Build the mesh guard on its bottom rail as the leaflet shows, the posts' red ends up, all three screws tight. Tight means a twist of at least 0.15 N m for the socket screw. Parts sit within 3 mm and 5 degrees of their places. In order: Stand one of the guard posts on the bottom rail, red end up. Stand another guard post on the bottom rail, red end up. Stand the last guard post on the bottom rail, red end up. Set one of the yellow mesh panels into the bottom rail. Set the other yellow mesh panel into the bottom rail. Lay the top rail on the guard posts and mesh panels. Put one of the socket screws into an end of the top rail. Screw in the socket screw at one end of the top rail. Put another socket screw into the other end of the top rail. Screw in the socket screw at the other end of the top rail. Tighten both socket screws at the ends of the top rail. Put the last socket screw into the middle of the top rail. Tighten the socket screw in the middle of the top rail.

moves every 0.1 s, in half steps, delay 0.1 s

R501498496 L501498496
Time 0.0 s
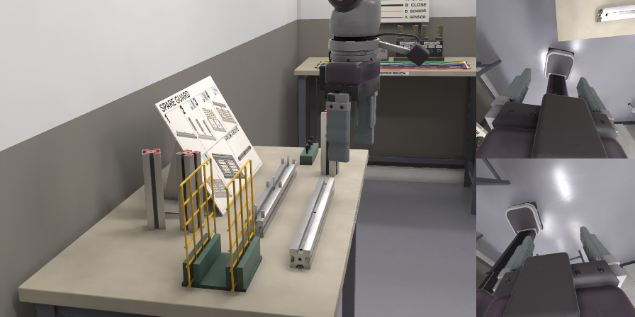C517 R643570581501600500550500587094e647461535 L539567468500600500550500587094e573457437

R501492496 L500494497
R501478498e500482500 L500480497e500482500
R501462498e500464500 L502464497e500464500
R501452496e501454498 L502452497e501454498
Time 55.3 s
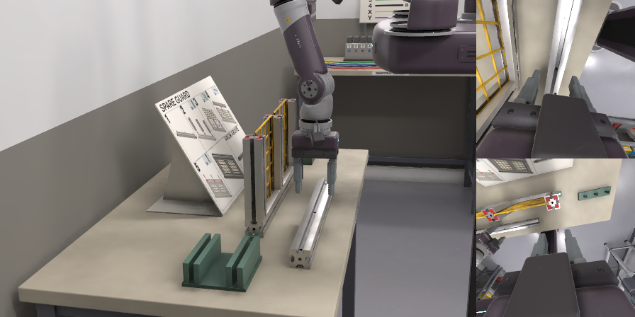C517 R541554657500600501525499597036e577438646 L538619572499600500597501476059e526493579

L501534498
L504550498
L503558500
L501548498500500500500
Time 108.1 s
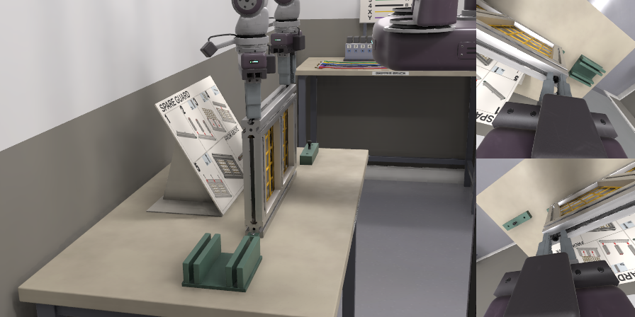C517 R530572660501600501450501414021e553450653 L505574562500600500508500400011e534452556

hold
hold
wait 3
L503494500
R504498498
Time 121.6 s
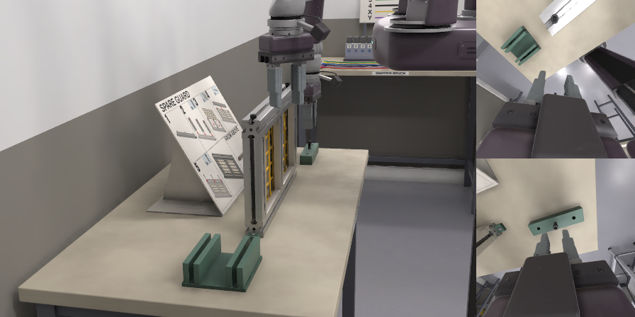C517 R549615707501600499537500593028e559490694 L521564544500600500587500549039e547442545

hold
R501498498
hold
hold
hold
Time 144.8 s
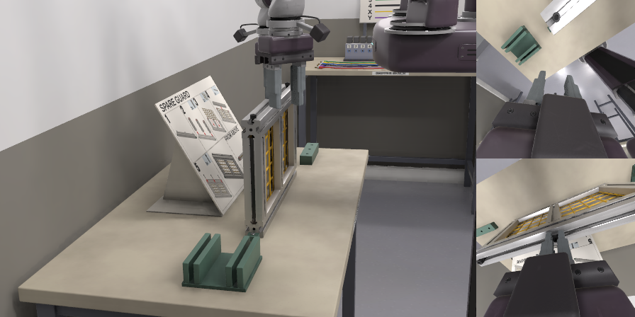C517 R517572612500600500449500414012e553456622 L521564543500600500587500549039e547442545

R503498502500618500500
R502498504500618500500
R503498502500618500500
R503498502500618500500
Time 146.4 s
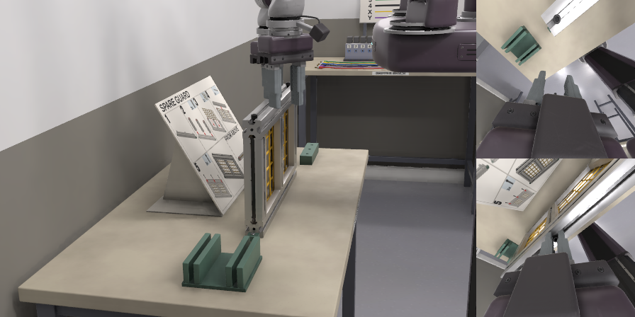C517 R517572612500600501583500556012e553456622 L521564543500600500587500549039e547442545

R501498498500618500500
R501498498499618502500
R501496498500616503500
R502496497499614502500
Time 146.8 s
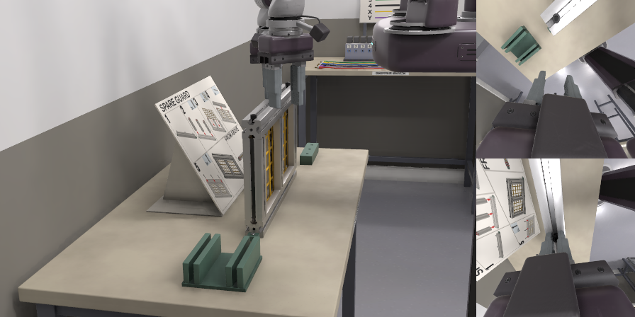C517 R517572612500600501595500470012e553456622 L521564543500600500587500549039e547442545

R501496498499604502500
R501496498499562502500
R501496498500520500500
hold
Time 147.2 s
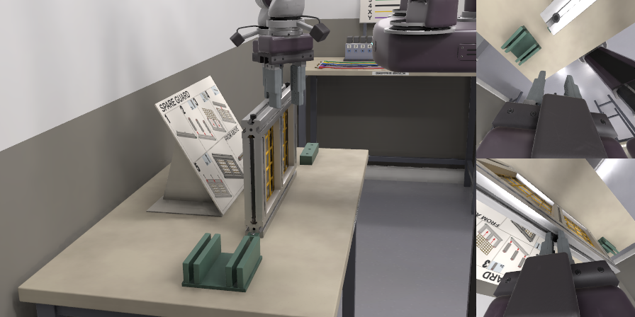C517 R517573612500600501554501416012e553456622 L521564543500600500587500549039e547442545

hold
R501496498499452502510
R501496498499406502509
R503496500500386500500
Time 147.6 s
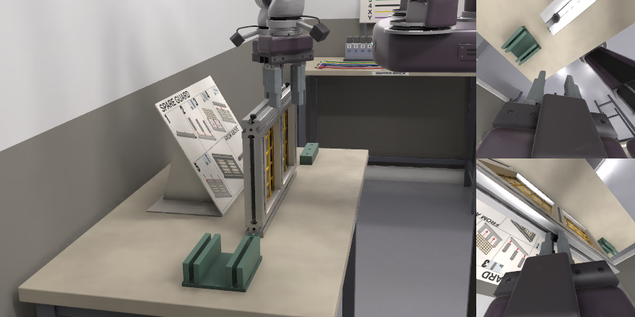C517 R517572612500600501564501423016e553456622 L521564543500600500587500549039e547442545

R503500502500382500500
R503500502500382500500
R503498502500382500500
R502498501500384500500
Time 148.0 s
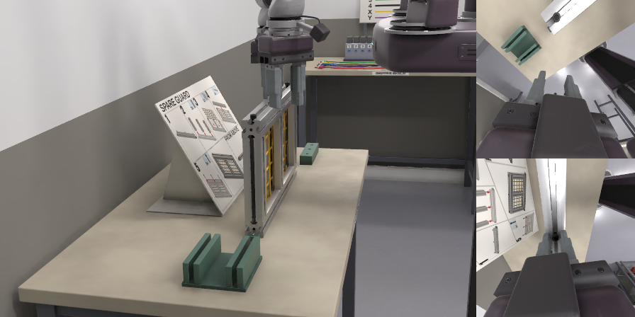C517 R517572612499600501600501500021e553456622 L521564543500600500587500549039e547442545

R502498501500382500500
R504498501500382500500
R504498501500382500500
R502498501503382500500
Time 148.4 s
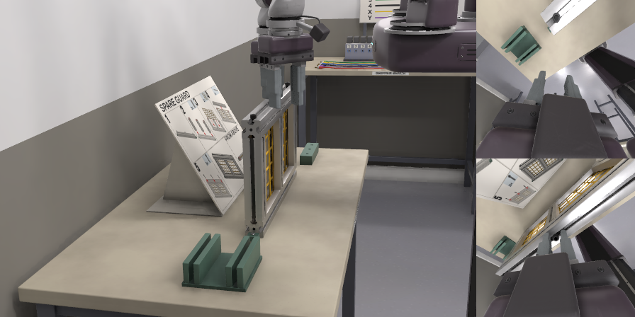C517 R517572612499600500563500578021e553456622 L521564543500600500587500549039e547442545

R502498501503382500500
R502500501500382500500
R504500501500382500500
R504498501500384500500
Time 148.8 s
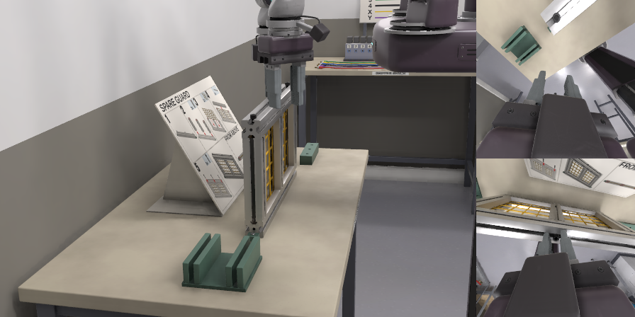C517 R517572612499600501478499598021e553456622 L521564543500600500587500549039e547442545

R503496502500382500500
R503498502501382498500
R502498501503382500500
R502498501500382500500
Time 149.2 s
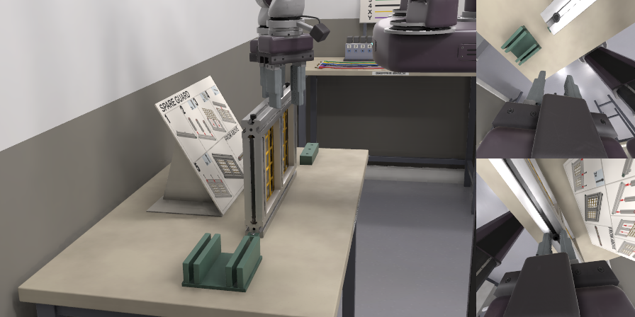C517 R517572612500600501410500544021e553456622 L521564543500600500587500549039e547442545

R503498500500382500500
R503498500500382500500
R503498502500382500500
R503498502500384500500
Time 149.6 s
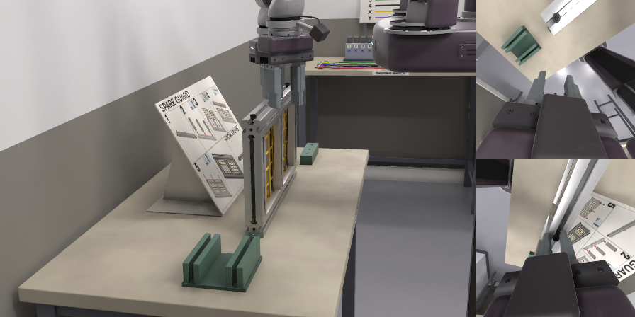C517 R517572612500600501410500457021e553456622 L521564543500600500587500549039e547442545

R502498501500384500500
R502498501500386500500
R502498501500396500500
R502498501499438502500
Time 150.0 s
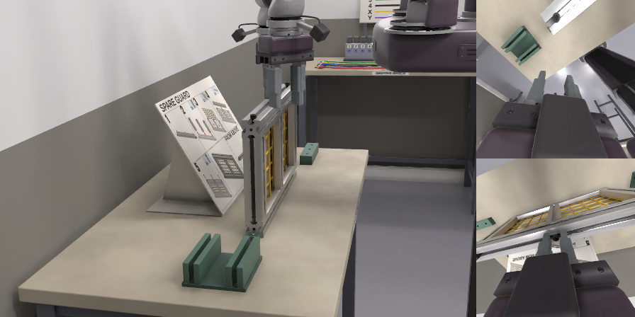C517 R517572612500600501476501403021e553456622 L521564543500600500587500549039e547442545

R504498501499478502500
R504500501
hold
R502498501500510500479
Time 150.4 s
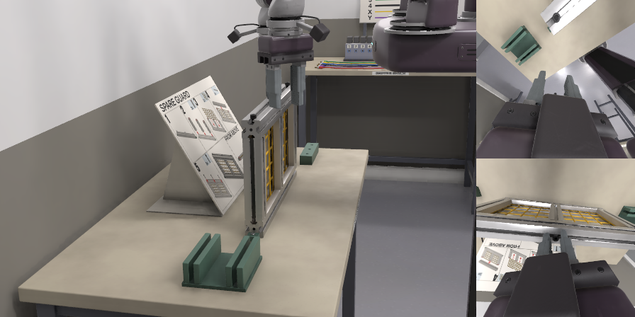C517 R517572612499600501504501400021e553456622 L521564543500600500587500549039e547442545

R502498501500548500500
R503500502500590500500
R504500501500612500500
R504500501500618500500
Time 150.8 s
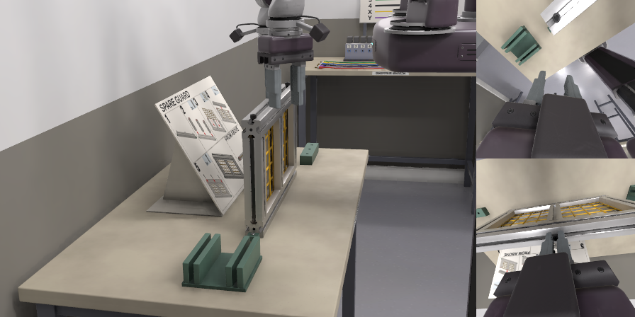C517 R517572612500600501469500405011e553456622 L521564543500600500587500549039e547442545

R503500502499616502500
R503500502499616502500
R504500501500616500500
R504500501500618500500
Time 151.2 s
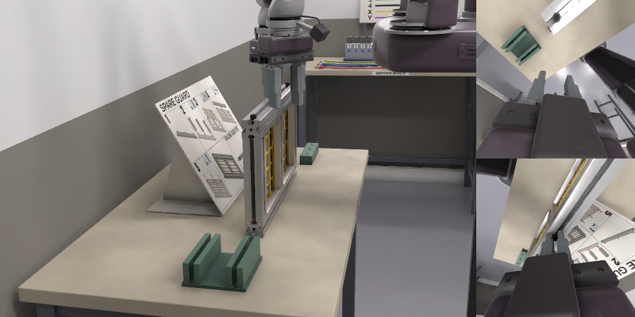C517 R517572612499600501407499464011e553456622 L521564543500600500587500549039e547442545

R503500502500618500500
R503500502498618499500
R503500502499618502500
R504500501499618502500
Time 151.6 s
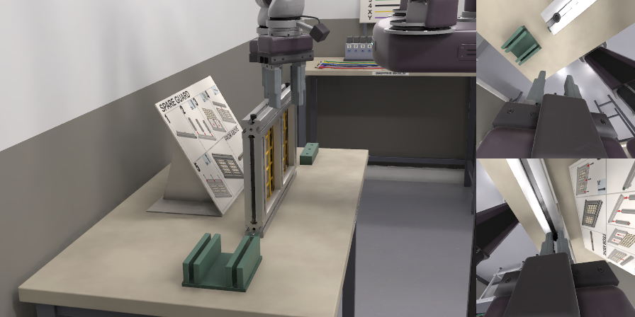C517 R517572612500600501414499550011e553456622 L521564543500600500587500549039e547442545

R504500501500618500500
R503500502498618499500
R503500502497618500500
R504500501499616502500
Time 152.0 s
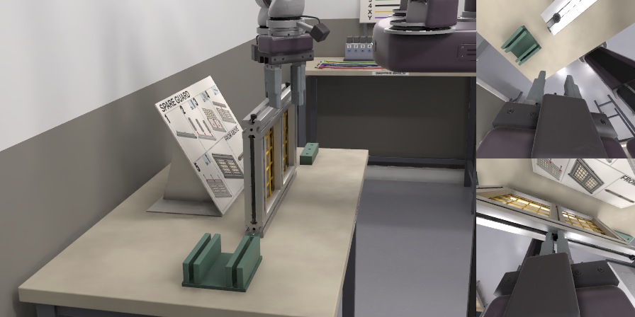C517 R517572612500600501486499599011e553456622 L521564543500600500587500549039e547442545

R504500501500618500500
R503500502500618500500
R502500501499616502500
R504500501499618502500
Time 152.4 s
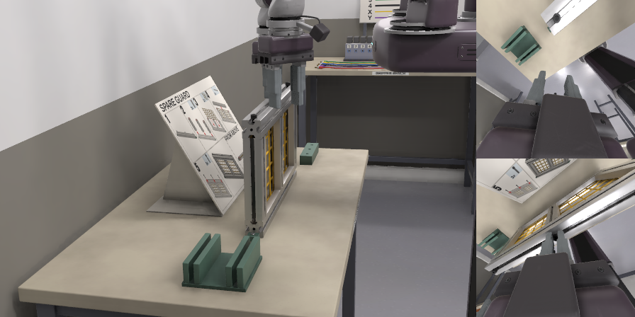C517 R517572612500600501568500573011e553456622 L521564543500600500587500549039e547442545

R504500501499616502500
R503500500499618502500
R502500501500618500500
R502500501500616500500
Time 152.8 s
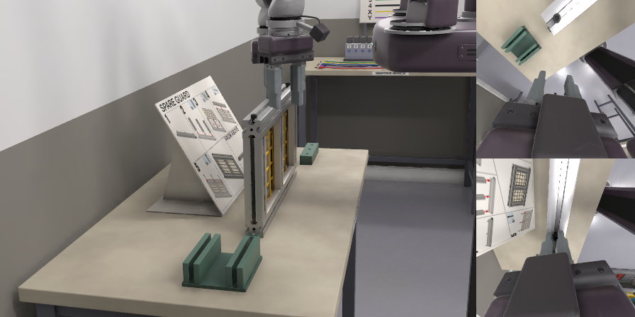C517 R517572612499600501600501493011e553456622 L521564543500600500587500549039e547442545

R503500500499614502500
R504500501499604502500
R504500501500562500500
R503500500500522500500
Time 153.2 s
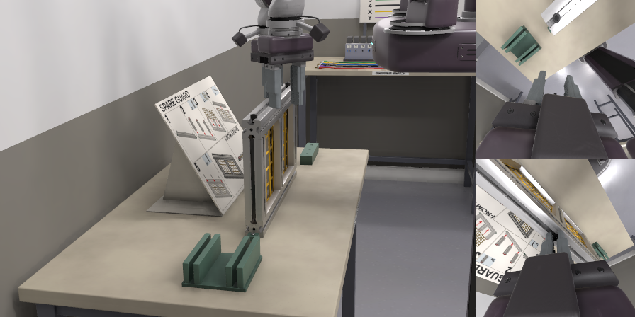C517 R517572612500600500560501420011e553456622 L521564543500600500587500549039e547442545

hold
hold
R502500501500454500510
R502500501500410500500
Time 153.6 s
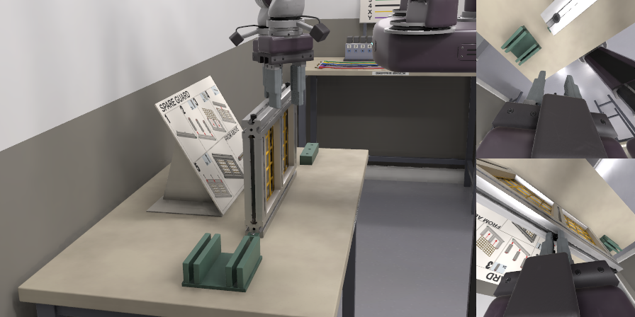C517 R517572612500600501552501415011e553456622 L521564543500600500587500549039e547442545

R504500501500394500500
R503498500500390500500
R502496501500390500500
R502498501500392500500
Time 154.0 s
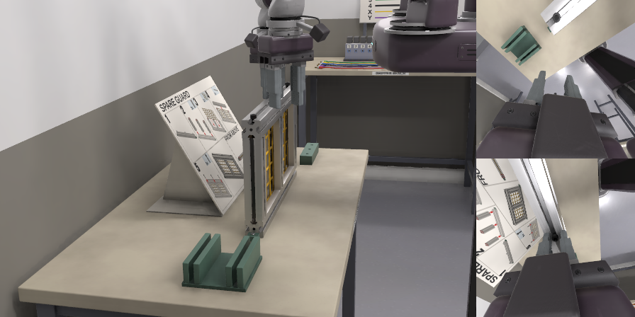C517 R517572612500600501596500473021e553456622 L521564543500600500587500549039e547442545

R503498502500392500500
R503498502500392500500
R502498501500392500500
R502498501500390500500
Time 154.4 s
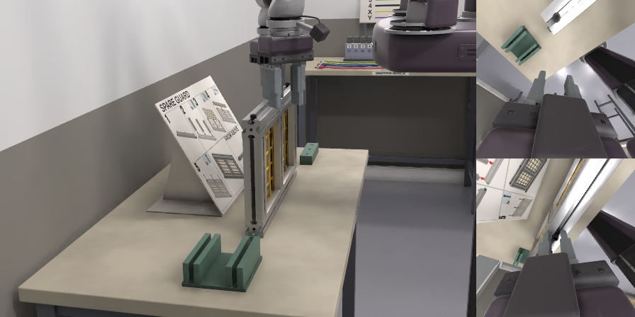C517 R517572612499600501585500552021e553456622 L521564543500600500587500549039e547442545

R502498501500390500500
R502498501500392500500
R504500501501390498500
R504500501501390498500
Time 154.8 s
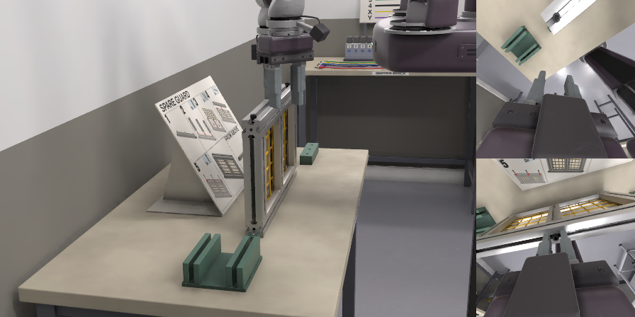C517 R517572612499600500519500598021e553456622 L521564543500600500587500549039e547442545

R502498501500392500500
R502498501500390500500
R502498501500390500500
R502498501500390500500
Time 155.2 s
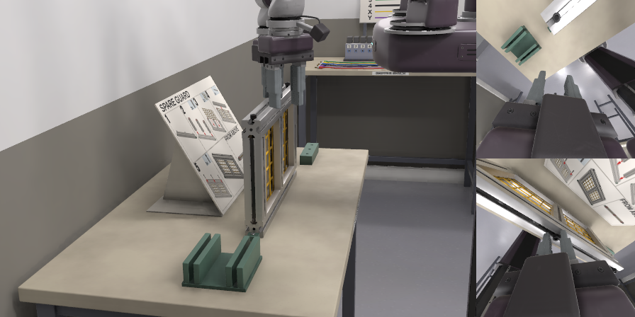C517 R517572612500600501440499580021e553456622 L521564543500600500587500549039e547442545

R503498502502390501500
R504498501502390501500
R503498500500392500500
R502498501500392500500
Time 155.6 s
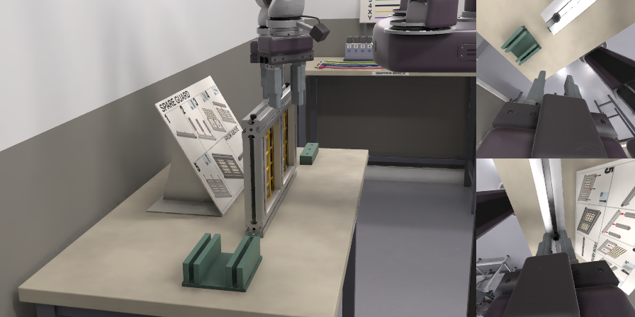C517 R517572612499600501400499509021e553456622 L521564543500600500587500549039e547442545

R503498502500390500500
R503498502500392500500
R502498501500394500500
R503498500500404500500
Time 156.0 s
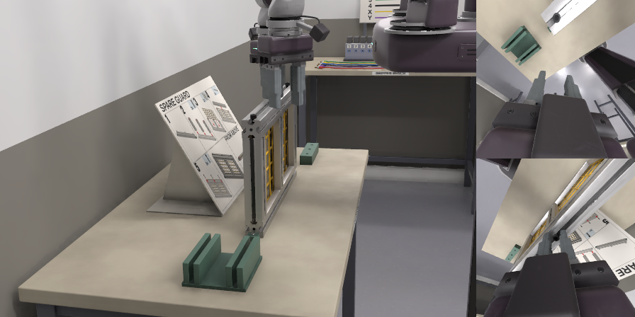C517 R517572612500600501426500433021e553456622 L521564543500600500587500549039e547442545

R503498500500440500500
hold
hold
hold
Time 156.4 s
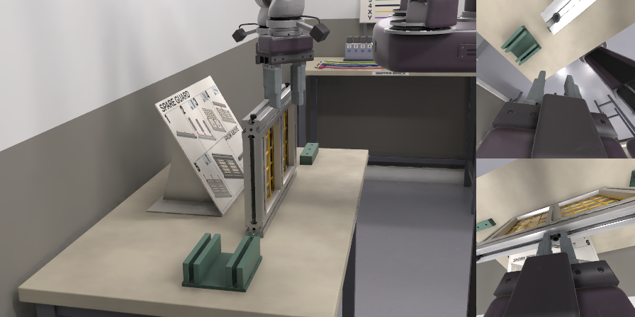C517 R517572612500600501464501407021e553456622 L521564543500600500587500549039e547442545

R503500502500548500479
R503500502500598500500
R502500501499614502500
R503498502500616500500
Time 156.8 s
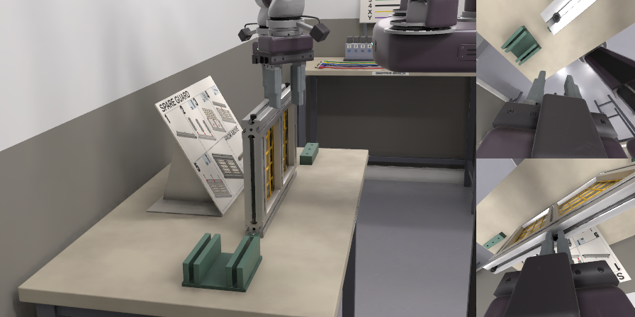C517 R517572612500600501434500425011e553456622 L521564543500600500587500549039e547442545

R503498502500616500500
R503498502500614500500
R503498502500616500500
R503498502500618500500
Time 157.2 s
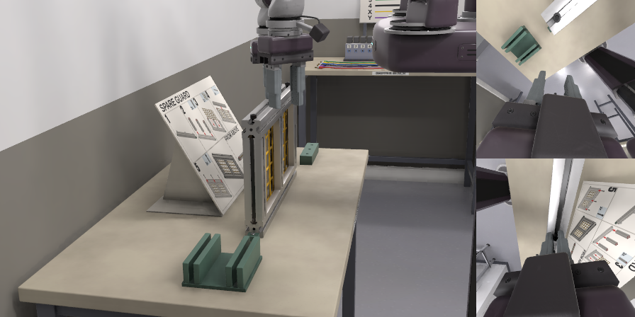C517 R517572612500600500400500503011e553456622 L521564543500600500587500549039e547442545

R504498501500614500500
R504498501500616500500
R503498502499616502500
R503498502499614502500
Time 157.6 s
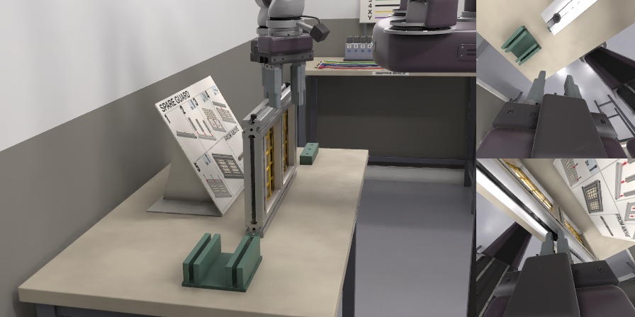C517 R517572612500600501439499580011e553456622 L521564543500600500587500549039e547442545

R504498501500616500500
R504498501500610500500
R503498502500590500500
R503498502499566502500
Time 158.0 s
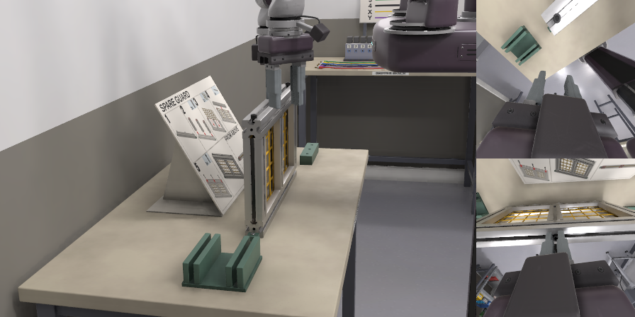C517 R517572612499600501521499598011e553456622 L521564543500600500587500549039e547442545

R504498501499556502500
R504498501500554500500
R503498502498554499500
R502498501498554499500
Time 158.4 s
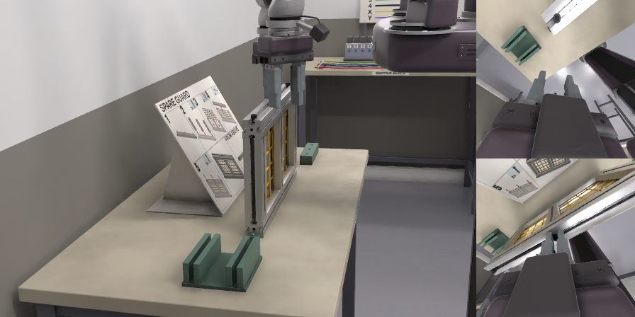C517 R517572612499600501563500578011e553456622 L521564543500600500587500549039e547442545

R503498500500554500500
R504498501500552500500
R503498502500488500500
hold
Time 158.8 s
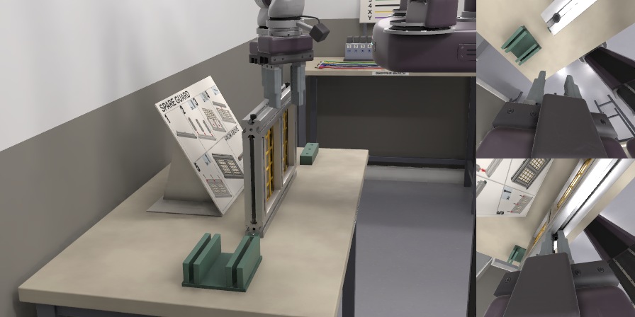C517 R517572612500600501588500547012e553456622 L521564543500600500587500549039e547442545

hold
hold
hold
R503498502500500500529
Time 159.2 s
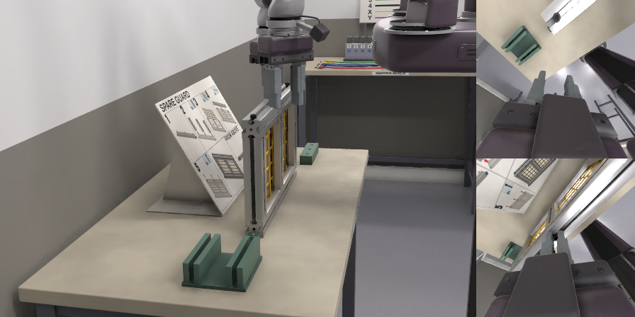C517 R517572612500600501580500560011e553456622 L521564543500600500587500549039e547442545

hold
hold
hold
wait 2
R503494500
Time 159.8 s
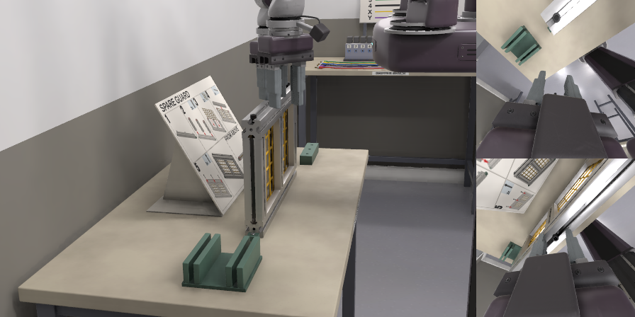C517 R517572612500600501580499560040e553456622 L521564543500600500587500549039e547442545

R503480500
R506462502
R521438506
R538424509
